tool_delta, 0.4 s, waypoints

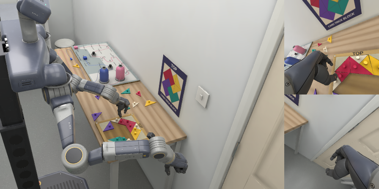R 210 951 767, 0 100 0, 90 0 45, 18, tips 15 24 125, 15 70 126, 7 43 74, -10 40 66, -22 39 60. L -36 1029 1233, 1 100 -1, -54 0 -84, 16, tips 15 -25 124, 15 -69 125, 6 -42 71, -10 -41 64, -21 -39 59. Base. Camera 1094, 4 58 81, 100 -8 0

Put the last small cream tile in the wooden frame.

R500500500500500500499t500500500i500500500m500500500r500500500l501500499 L465343495500499514501t500501500i500501500m500499503r500501502l500500500 B500500500
